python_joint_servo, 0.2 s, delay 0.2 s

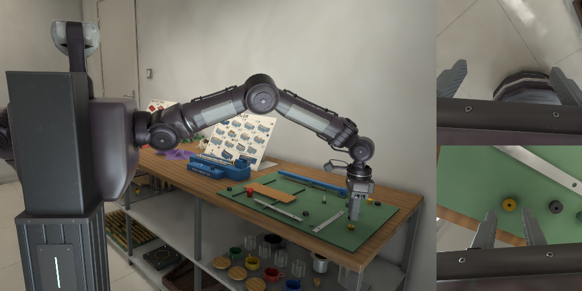R joints 23 118 -93 57 -37 55 -15, 24 -815 825, 0 -1 -100, 95 -32 1, 33. L joints 23 -5 7 77 -37 -103 32, 554 185 648, 0 0 -100, 0 -100 0, 110. Torso joints 577. Base. Camera -784 -336 1237, 97 -6 -23, -6 -100 2
right.servo_j([0.409, 2.064, -1.627, 0.988, -0.642, 0.955, -0.256])
right.gripper.move(0.033)
left.servo_j([0.409, -0.092, 0.122, 1.348, -0.649, -1.790, 0.561])
left.gripper.move(0.110)
torso.move(0.577)
base.move(0.000, 0.000, 0.000)

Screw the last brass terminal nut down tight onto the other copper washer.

right.servo_j([0.461, 2.017, -1.674, 0.976, -0.618, 0.915, -0.241])
